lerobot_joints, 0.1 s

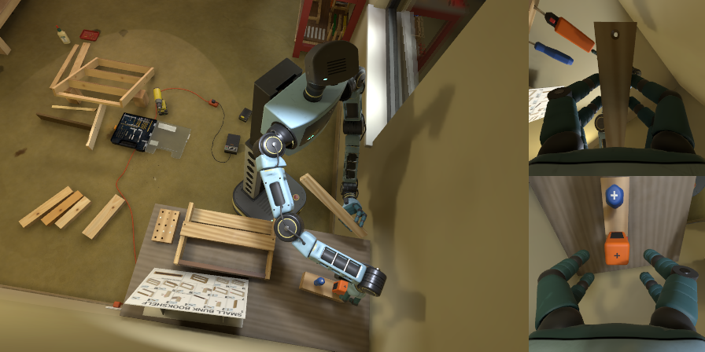R joints 71 34 -57 54 -116 97 78, 605 -322 259, 0 0 -100, -43 90 0, 70, tips 18 -44 131, 19 43 131, -19 43 131, -19 -42 131. L joints 21 11 -63 61 19 51 -134, 479 -91 204, 52 -74 42, 33 63 70, 30, tips 18 21 130, 19 -25 131, -19 -25 131, -19 21 130. Torso joints 831. Base. Camera 363 -667 1441, -23 34 -91, 72 69 8
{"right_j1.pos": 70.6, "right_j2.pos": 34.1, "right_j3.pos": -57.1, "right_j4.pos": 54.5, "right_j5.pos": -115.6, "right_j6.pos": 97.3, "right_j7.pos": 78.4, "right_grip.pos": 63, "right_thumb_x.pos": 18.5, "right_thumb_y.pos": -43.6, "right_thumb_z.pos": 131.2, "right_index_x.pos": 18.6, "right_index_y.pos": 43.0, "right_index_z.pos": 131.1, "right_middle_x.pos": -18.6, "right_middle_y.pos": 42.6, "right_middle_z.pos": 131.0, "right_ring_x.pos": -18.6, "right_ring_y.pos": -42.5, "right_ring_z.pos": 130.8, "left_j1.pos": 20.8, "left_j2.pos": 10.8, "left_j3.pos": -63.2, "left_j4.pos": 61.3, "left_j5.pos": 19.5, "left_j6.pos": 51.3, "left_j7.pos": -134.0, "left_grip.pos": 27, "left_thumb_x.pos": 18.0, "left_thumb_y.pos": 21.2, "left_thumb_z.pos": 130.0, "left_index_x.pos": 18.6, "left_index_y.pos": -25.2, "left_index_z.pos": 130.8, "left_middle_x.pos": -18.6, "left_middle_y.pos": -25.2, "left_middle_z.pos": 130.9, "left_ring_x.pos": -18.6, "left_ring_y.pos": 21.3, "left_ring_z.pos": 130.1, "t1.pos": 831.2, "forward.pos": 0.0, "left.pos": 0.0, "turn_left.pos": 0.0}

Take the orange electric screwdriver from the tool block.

{"right_j1.pos": 70.5, "right_j2.pos": 34.2, "right_j3.pos": -57.1, "right_j4.pos": 54.8, "right_j5.pos": -115.7, "right_j6.pos": 97.1, "right_j7.pos": 78.7, "right_grip.pos": 63, "right_thumb_x.pos": 18.5, "right_thumb_y.pos": -43.6, "right_thumb_z.pos": 131.2, "right_index_x.pos": 18.6, "right_index_y.pos": 43.2, "right_index_z.pos": 131.1, "right_middle_x.pos": -18.6, "right_middle_y.pos": 43.7, "right_middle_z.pos": 131.2, "right_ring_x.pos": -18.6, "right_ring_y.pos": -42.7, "right_ring_z.pos": 130.8, "left_j1.pos": 20.8, "left_j2.pos": 10.9, "left_j3.pos": -63.2, "left_j4.pos": 61.5, "left_j5.pos": 19.6, "left_j6.pos": 51.1, "left_j7.pos": -133.8, "left_grip.pos": 14, "left_thumb_x.pos": 18.0, "left_thumb_y.pos": -18.9, "left_thumb_z.pos": 104.9, "left_index_x.pos": 18.6, "left_index_y.pos": 31.7, "left_index_z.pos": 80.8, "left_middle_x.pos": -18.6, "left_middle_y.pos": 30.9, "left_middle_z.pos": 79.9, "left_ring_x.pos": -18.6, "left_ring_y.pos": -30.6, "left_ring_z.pos": 83.5, "t1.pos": 831.3, "forward.pos": 0.0, "left.pos": 0.1, "turn_left.pos": 0.0}
